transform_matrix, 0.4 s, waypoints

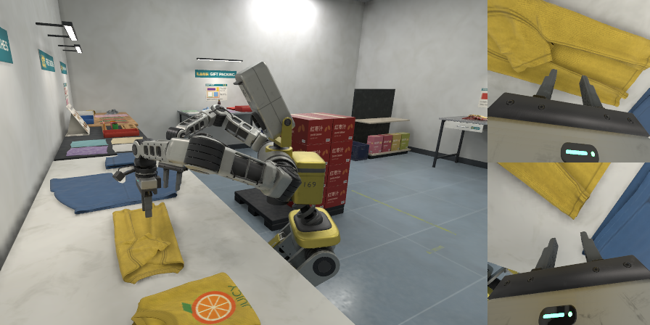R 464 -32 883, 12 8 -99, 94 -32 8, 45. L 489 194 882, 4 3 -100, 48 -88 -1, 45. Base. Camera 170 1057 1295, 0 -96 -27, -100 -1 1
right matrix: 0.315 0.942 0.115 0.464 0.943 -0.325 0.076 -0.032 0.109 0.085 -0.990 0.883; gripper: 0.045
left matrix: 0.875 0.483 0.037 0.489 0.482 -0.876 0.026 0.194 0.045 -0.005 -0.999 0.882; gripper: 0.045
base: 0.000 0.000 0.000

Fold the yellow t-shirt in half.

right matrix: 0.638 0.727 0.253 0.482 0.725 -0.678 0.119 -0.004 0.258 0.107 -0.960 0.874
left matrix: 0.894 0.438 0.100 0.568 0.435 -0.899 0.047 0.161 0.110 0.001 -0.994 0.878
